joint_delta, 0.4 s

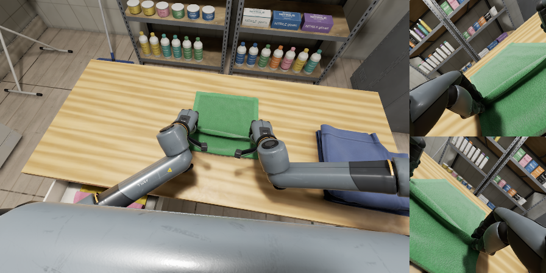R joints 40 60 -97 114 -17 -63 114, 472 -145 837, 22 -1 -98, 98 -1 22, 1, tips 15 35 125, 24 52 125, 6 53 126, -13 48 121. L joints 0 28 -48 106 -23 -52 59, 493 83 838, 21 -2 -98, -97 12 -22, 1, tips 16 -35 125, 24 -52 125, 6 -54 126, -13 -47 121. Torso joints 747. Base. Head 5 62. Camera 115 6 1482, 47 4 -88, 9 -100 0

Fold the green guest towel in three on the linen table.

R457486493470341451566499t506535484i498480491m500490494r500500500 L440493514475305604610499t505464484i498520492m500510494r500500500 B500500500 E499500
